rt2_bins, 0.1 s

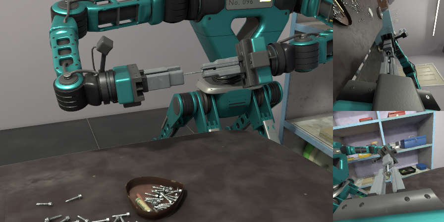R 423 -353 173, 15 98 9, 99 -15 0, 20. L 431 -287 179, -15 -98 -10, -43 -3 90, 5. Camera 1130 -619 404, -88 30 -38, 33 94 -1

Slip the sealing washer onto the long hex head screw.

0 128 128 128 116 130 128 177 128 128 128 128 128 128 255
